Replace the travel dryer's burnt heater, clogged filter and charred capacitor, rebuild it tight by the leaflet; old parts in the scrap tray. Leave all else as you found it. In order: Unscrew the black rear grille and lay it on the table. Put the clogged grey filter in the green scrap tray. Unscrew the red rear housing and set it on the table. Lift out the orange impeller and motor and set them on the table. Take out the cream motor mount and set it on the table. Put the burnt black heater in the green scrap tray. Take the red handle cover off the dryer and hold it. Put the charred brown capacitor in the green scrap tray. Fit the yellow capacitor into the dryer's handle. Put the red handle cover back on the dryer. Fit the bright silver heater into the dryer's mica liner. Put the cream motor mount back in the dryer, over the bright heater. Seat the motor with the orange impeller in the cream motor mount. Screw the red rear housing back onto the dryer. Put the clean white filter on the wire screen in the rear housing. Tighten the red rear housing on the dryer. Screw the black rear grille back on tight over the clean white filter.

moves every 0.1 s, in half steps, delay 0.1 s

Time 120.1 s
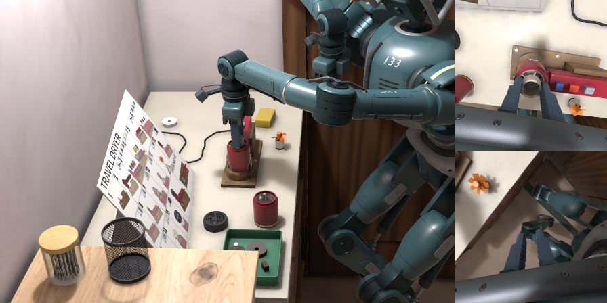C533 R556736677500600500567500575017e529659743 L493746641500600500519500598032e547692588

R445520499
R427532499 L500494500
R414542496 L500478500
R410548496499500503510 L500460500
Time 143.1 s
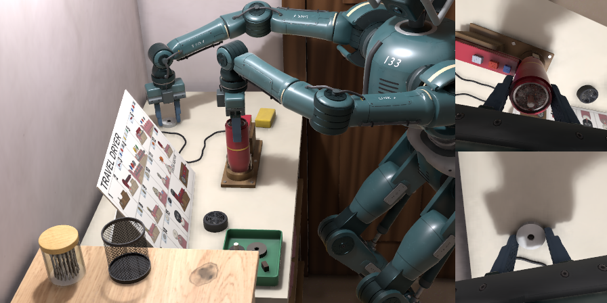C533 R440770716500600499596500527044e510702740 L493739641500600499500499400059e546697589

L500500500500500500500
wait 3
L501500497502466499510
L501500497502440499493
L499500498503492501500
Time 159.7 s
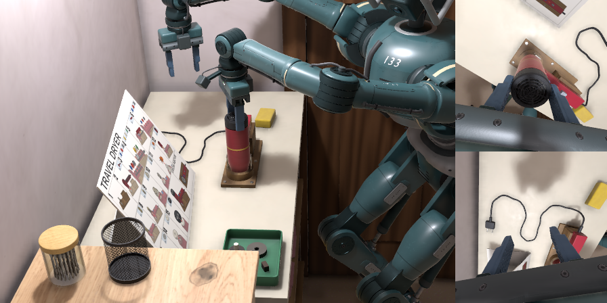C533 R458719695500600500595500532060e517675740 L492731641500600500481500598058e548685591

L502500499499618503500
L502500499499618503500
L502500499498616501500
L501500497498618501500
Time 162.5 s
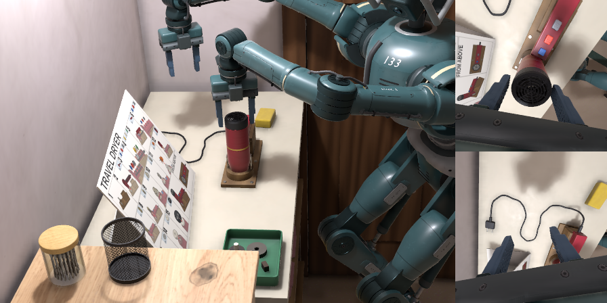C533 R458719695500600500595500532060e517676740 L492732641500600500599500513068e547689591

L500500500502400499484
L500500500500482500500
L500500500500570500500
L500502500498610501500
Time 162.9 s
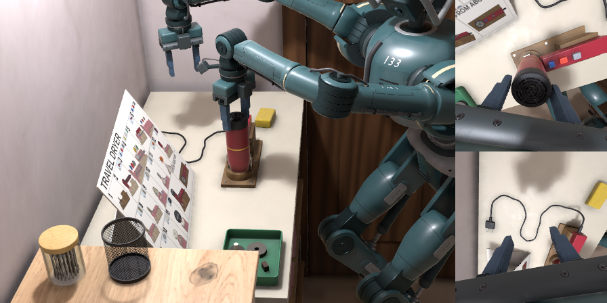C533 R458719695500600500595500532060e517676740 L492732641500600500568500573058e547688591

L500502500498618501500
L499502498498618501500
L499502498499616503500
L499502498499616503500
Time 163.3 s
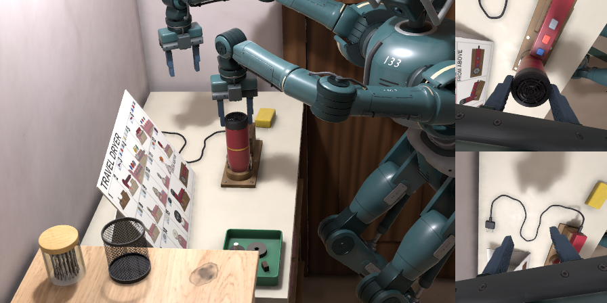C533 R458719695500600500595500532060e517676740 L493732641501600500600499496058e547690591

L499502498499618503500
L500500500499616503500
L500500500500614504500
L500500500500618504500
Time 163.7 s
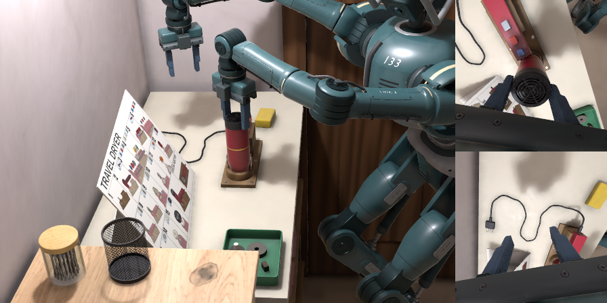C533 R458719695500600500595500532060e517676740 L493732641501600500561499420058e546692591

L500500500501618502500
L500500500501620502504
L500500500500614500500
L500502500500576500500
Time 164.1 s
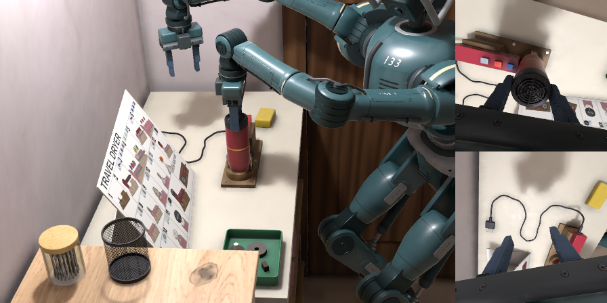C533 R458719695500600500595500532060e517676740 L492732641500600500479500402059e546693591

hold
hold
L502502499500504500504
hold
hold
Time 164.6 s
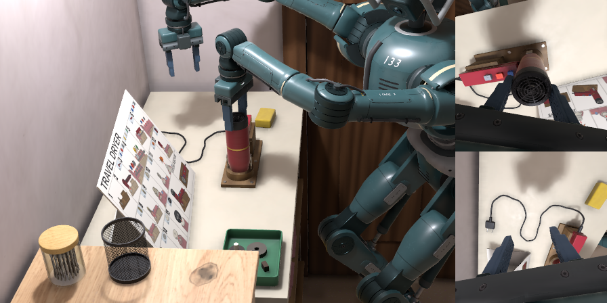C533 R458719695500600500595500532060e517676740 L492732641500600500450500413057e546693591

L500500500500500500500
hold
hold
hold
L500500500500500500517
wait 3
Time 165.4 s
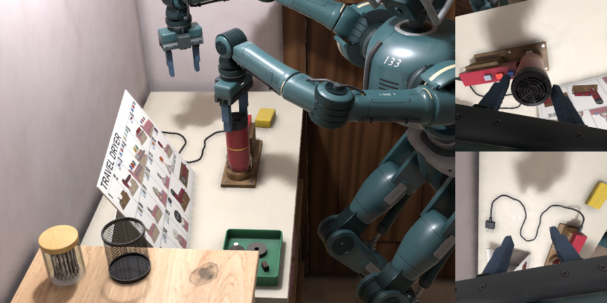C533 R458719695500600500595500532060e517676740 L492732641500600500450500413072e546693591

hold
hold
L500490500500502500500
L502468499500504500500
L505452496
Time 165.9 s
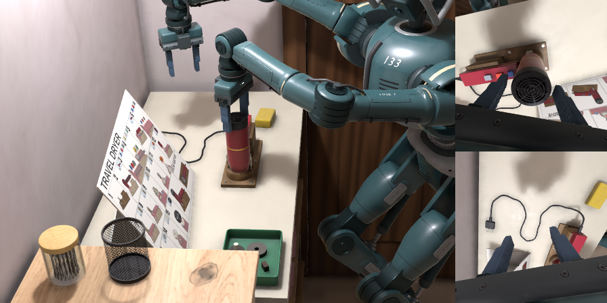C533 R458719695500600500595500532060e517676740 L492731641500600500450500414074e546693591

L508452490
L519458474
L537466447500496500500e530468442
L554478426500494500500e543474416
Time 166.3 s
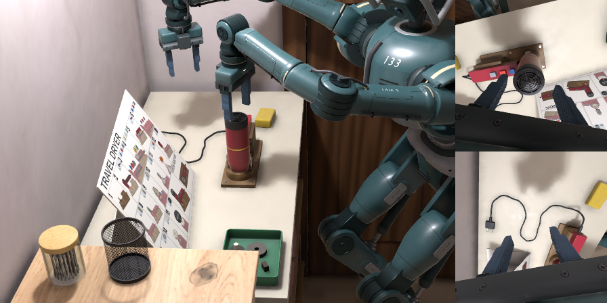C533 R458719695500600500595500532060e517676740 L494721638500600500449500414074e548688589

L564486411500494500500e550494404
L570496404500494500500e566492399
L571506405501494497500e573492406
L562512416501494497500
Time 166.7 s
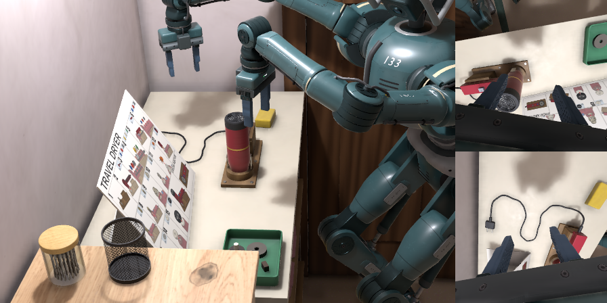C533 R458720695500600500595500532060e517676740 L507718620499600500453499412074e559684569

L546516437
L528514461499498498500
L514508483
hold
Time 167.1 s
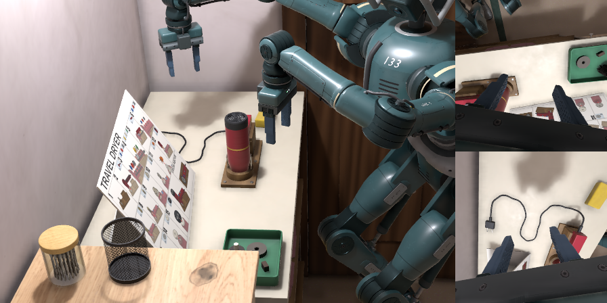C533 R458719695500600500595500532060e517676740 L518720606499600500455500411074e571686556

hold
hold
hold
hold
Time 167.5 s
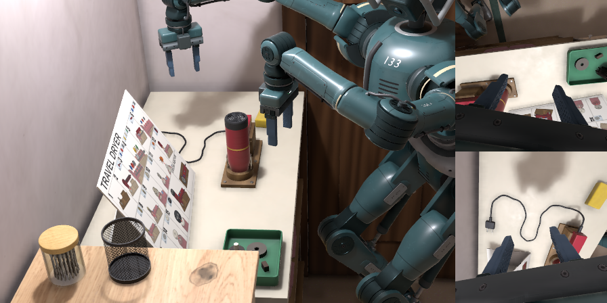C533 R458719695500600500595500532060e517676740 L518720606500600500455500411074e571687556

hold
hold
hold
hold
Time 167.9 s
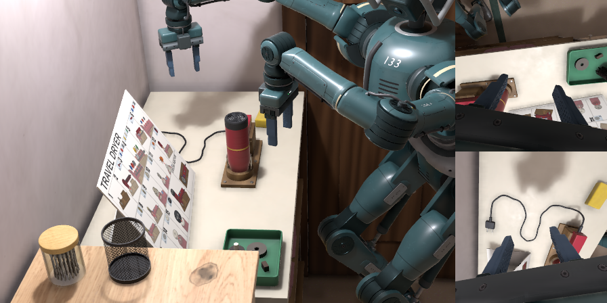C533 R458719695500600500595500532060e517676740 L518720606500600500455500411074e571687556

done
